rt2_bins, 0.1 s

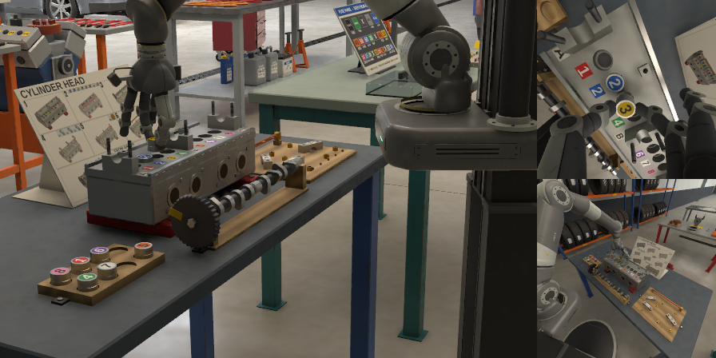R 638 -128 180, 3 -4 -100, 57 -82 5, 27, tips 0 -28 175, 30 96 176, 0 23 177, -30 102 174. Base. Camera 327 1646 614, 3 -96 -29, -100 -3 -1

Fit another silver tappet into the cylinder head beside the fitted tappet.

0 128 128 127 128 128 128 235 128 128 128 128 128 128 128 128 128 128 128 128 128 128 128
